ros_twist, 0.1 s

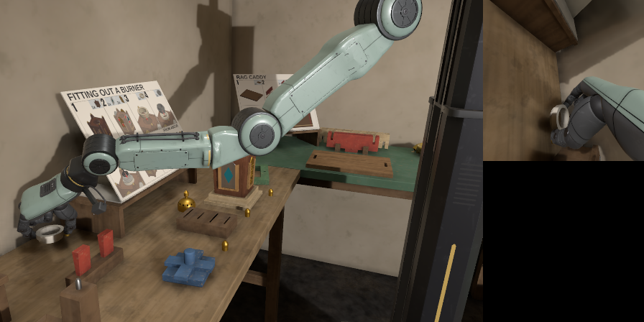R 784 368 38, 35 -36 -87, 75 66 3, 34, tips 20 19 149, 20 92 150, 8 52 81, -13 49 73. Base. Camera 126 938 455, 29 -91 -30, -95 -31 2

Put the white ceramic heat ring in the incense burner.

twist: {linear: {x: -0.134, y: 0.011, z: 0.114}, angular: {x: 0.02, y: 0.00, z: -0.26}}
gripper: {position: 0.019}
thumb: {thumb_x: 0.000, thumb_y: 0.000, thumb_z: 0.000}
index: {index_x: 0.000, index_y: 0.000, index_z: 0.000}
middle: {middle_x: 0.000, middle_y: 0.000, middle_z: 0.000}
ring: {ring_x: 0.000, ring_y: 0.000, ring_z: 0.000}
cmd_vel: {linear: {x: 0.000, y: 0.000}, angular: {z: 0.00}}
